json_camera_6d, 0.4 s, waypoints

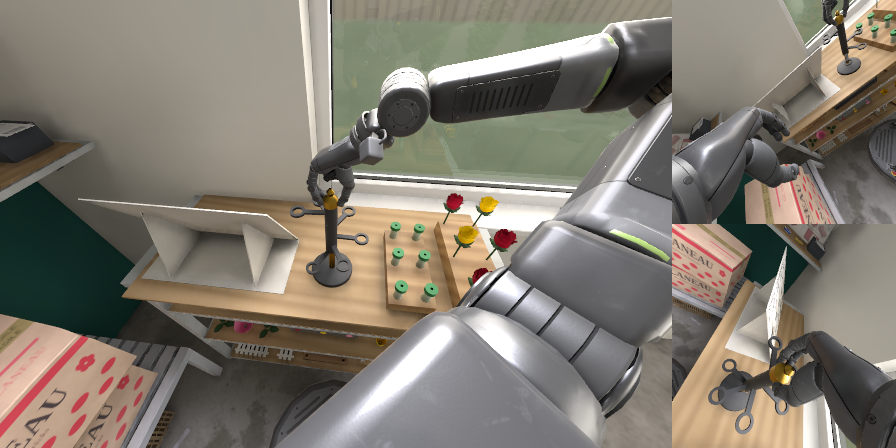R -10 -52 471, -1 69 73, -94 -25 22, 25, tips 14 26 124, 24 66 125, 6 67 125, -10 43 56, -22 42 51. L -430 122 141, 0 69 73, -17 72 -68, 46, tips 15 -16 124, 24 -77 126, 6 -77 125, -10 -40 66, -22 -39 60. Base. Head -35 47. Camera 588, 0 -69 -73
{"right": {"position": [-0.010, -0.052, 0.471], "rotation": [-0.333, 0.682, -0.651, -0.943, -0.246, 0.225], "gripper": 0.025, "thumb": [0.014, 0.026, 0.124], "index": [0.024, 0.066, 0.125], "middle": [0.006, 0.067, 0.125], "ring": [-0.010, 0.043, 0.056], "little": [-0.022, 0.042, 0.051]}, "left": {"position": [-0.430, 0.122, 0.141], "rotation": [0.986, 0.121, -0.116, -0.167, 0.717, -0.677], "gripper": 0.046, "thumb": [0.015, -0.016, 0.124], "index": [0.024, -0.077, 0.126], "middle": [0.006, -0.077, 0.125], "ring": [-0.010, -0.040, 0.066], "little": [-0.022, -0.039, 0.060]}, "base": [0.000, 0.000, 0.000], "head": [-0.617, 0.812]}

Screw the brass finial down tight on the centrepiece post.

{"right": {"position": [-0.010, -0.051, 0.471], "rotation": [-0.323, 0.689, -0.649, -0.947, -0.232, 0.224], "gripper": 0.027, "thumb": [0.013, 0.025, 0.124], "index": [0.024, 0.068, 0.125], "middle": [0.006, 0.068, 0.125], "ring": [-0.010, 0.042, 0.056], "little": [-0.021, 0.041, 0.052]}, "left": {"position": [-0.430, 0.122, 0.141], "rotation": [0.986, 0.120, -0.116, -0.167, 0.717, -0.677], "gripper": 0.046, "thumb": [0.015, -0.016, 0.125], "index": [0.024, -0.077, 0.126], "middle": [0.006, -0.078, 0.126], "ring": [-0.010, -0.040, 0.066], "little": [-0.021, -0.039, 0.060]}, "base": [0.000, 0.000, 0.000], "head": [-0.616, 0.812]}
